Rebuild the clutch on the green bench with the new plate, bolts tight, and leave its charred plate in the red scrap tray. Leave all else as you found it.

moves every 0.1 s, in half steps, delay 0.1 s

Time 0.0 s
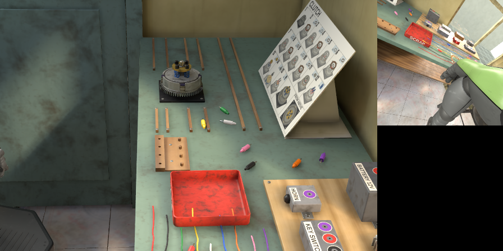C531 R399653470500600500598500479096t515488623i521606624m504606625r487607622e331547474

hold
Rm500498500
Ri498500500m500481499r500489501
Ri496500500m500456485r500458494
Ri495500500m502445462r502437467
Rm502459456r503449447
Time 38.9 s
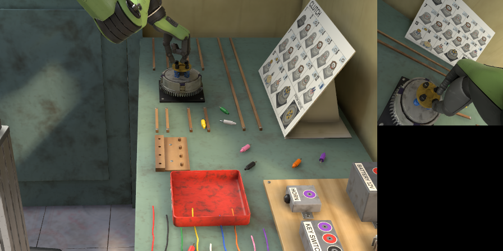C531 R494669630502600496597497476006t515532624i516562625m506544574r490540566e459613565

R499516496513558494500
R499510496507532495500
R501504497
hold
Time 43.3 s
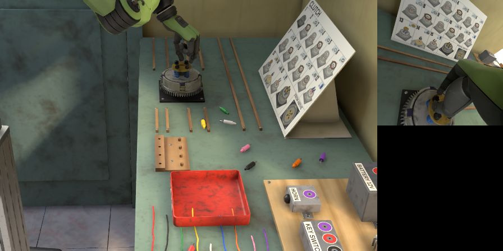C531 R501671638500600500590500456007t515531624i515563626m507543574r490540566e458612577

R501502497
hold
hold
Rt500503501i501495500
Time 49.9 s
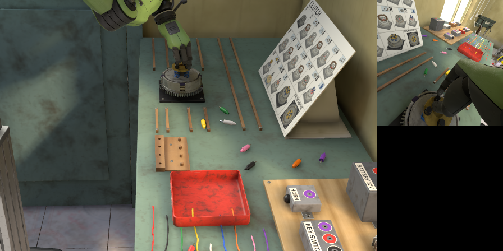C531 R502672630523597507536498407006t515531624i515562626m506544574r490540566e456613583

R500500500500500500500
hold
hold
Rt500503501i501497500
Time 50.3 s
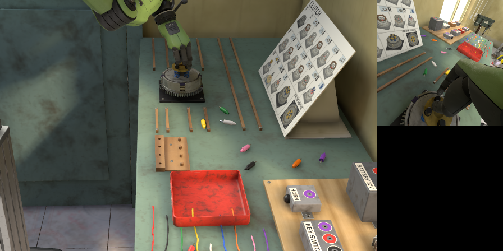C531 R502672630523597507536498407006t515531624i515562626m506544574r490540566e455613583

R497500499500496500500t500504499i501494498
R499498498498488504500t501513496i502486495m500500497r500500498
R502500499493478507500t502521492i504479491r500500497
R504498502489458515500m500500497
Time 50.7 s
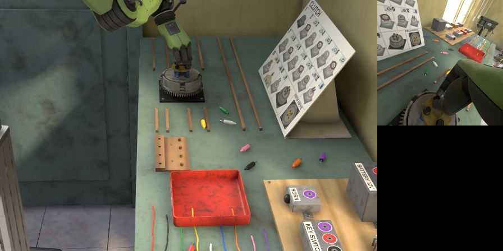C531 R502672630521597507541498409000t515536623i516557624m506544573r490541565e456613582

R504498502484436519500t502519493i501481492m500500497r500500497
R507498503479414522500t505517494m500500497r500500497
R507500503472402522500t508514495i497483493m500500497
R501500502468396517500t508512496i502486495m500500497r500501497
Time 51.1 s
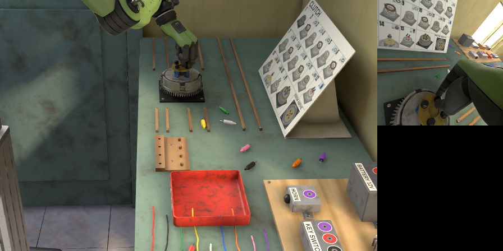C531 R502672630506600500580495440000t512537623i516556625m506544569r490541561e458613576

R499498503469394512500t506510497i502490497m500500497
R499500506470394506500t502507498i501493498m500500497r500501497
R497502507471394501500t499504499i501495498m500500497
R493502505474394494500t498503499i500496499r500501499
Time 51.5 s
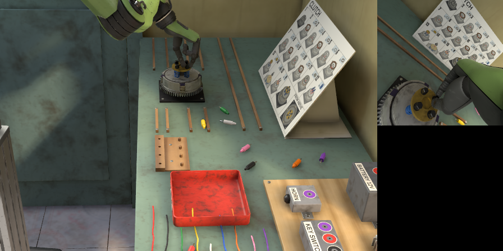C531 R502671630506598481599496511000t518535624i516557625m507544565r490542558e462611565

R492504503478394489500t498502499i500498499m500500501r500500501
R493504500480394485500t499501499m500500503r500500502
R493506497485394481500r500499503
R494506495488394479500t500504499i501495498m500500502
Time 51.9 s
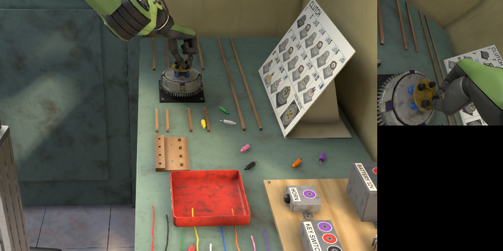C531 R502671631535592481556496583001t516534624i516557625m507544567r490542559e468603549

R494506492491396480500t500508498i501492497r500500501
R497506492494404480500t501513496i502487495m500500498r500501498
R497504492497414482500t501515495i502485494m500500497
R498502494501434487500r500501497
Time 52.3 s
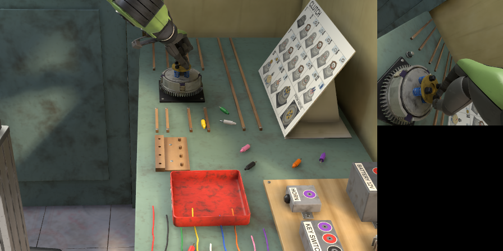C531 R501672630552586504496497600000t516535623i516556625m507544566r490542559e474594542

R501502494503454493500m500501498
R501502497502476496500t501513496i502487495m500501498
hold
Rt501512497i502488496r500500499
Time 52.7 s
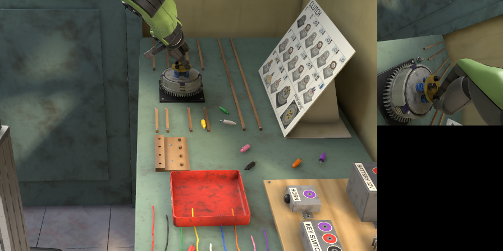C531 R501672630553582521467497594000t516535624i516556624m507545564r490543557e478587540

Rt502511496i502489496
Rt501508497i501492497
R502500499t500503499i500497499
R502500499499506503500t500499500i500501500r500500501
R501494502496524505500t500498500i500502500
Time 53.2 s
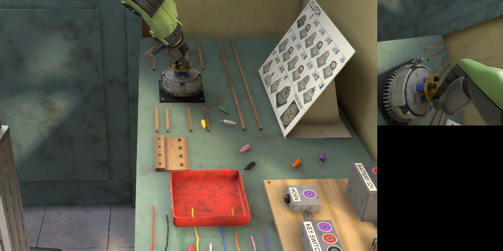C531 R501672630552583521468497595001t515534624i516557625m507545563r490543556e478587540

R502486506497544509500
R500480510500572514500
R496482515505594518500i500501500m500500501r500500501
R491488518509606520500i499502500m500498504r500498504
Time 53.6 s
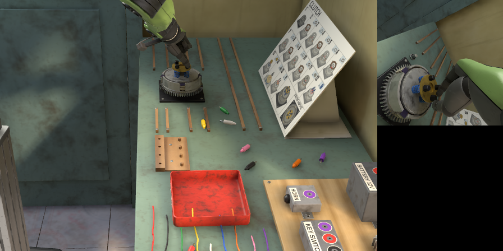C531 R501669630549587500506496600004t515533624i516558625m507545563r490543557e475593543

R489492522513606523500t500499501i499503501m500499504r500498506
R487494524519606528500m500499507r500498506
R488494521527606528500i500502500r500499505
R489496515533604523500m499500503
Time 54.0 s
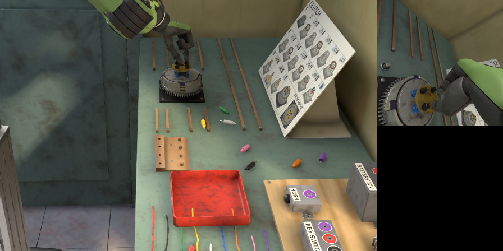C531 R498668633528594482567494574005t515532624i515561626m507544568r490540562e467605551

R490496510535604519500m499500502r500500502
R491502504532606514500m500500502
R492510503527604511500m500500502
R497516502517586507500m500500502
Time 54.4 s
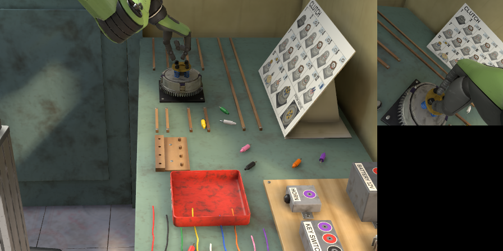C531 R495668636503600494600497507006t515532625i516562625m506543572r490540566e460612564

R500516500508564504500
R501510497501534502500
R501504497500512500500
R501500497
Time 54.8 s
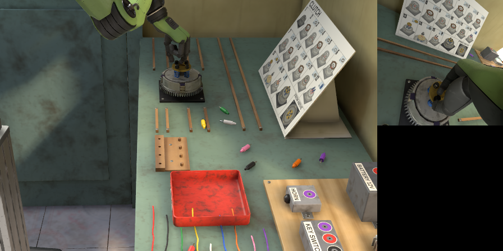C531 R494672637498600502592502460006t515532625i516562625m506543574r490540566e456615574

hold
hold
hold
Rt500505500i500497501
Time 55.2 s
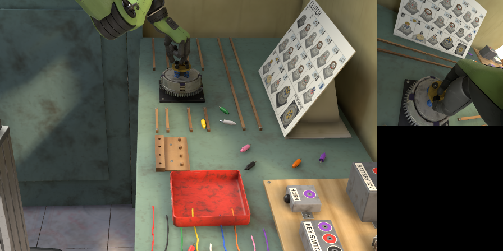C531 R494672637498600502592502460006t515532625i516562625m506543574r490540566e456615574

hold
R500498500i500495500
R500498500500496500500t500504499i500496499
R501500502500484500500t500509497i501492497m500500498r500500498
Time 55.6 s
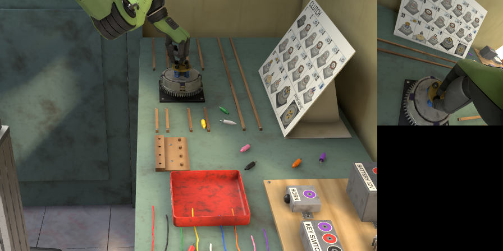C531 R494671637498600502592502460001t515535625i516559626m506543574r490540566e456615574

R501500502499470498500t500503500i500498500m500500501r500500501
R501500502496452498500t500502499m500500501r500500501
R501500502492438496500t500507498i501494498m500500499r500501500
R498500501489428495500t500509497i501492497m500500497r500500497
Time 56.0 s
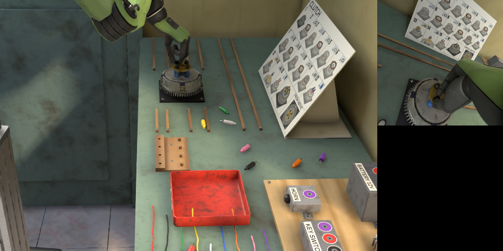C531 R494671637499600500598501479001t515535625i516558626m506543574r490540566e457614569

R497500502484422491500t499508498i501494498
R497500502478410489500m500500497r500500497
R495502503471402483500t498510497i501492498m500500497r500500497
R494504502469402480500i501493498m500500497
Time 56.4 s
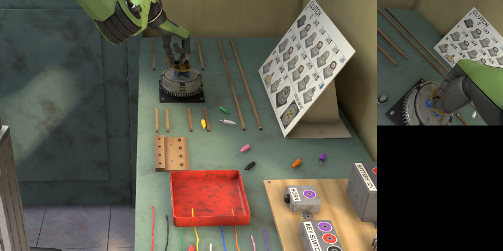C531 R494671638507599490594496534001t517535625i516557625m506544571r490540563e461612560

R494506502472412478500t497509497i501495498m500500497r500500497
R494506499482432481500t497507498i501496498m500500497
R497506499488452486500t496505498r500501498
R502506499494474492500t495506498i501493498
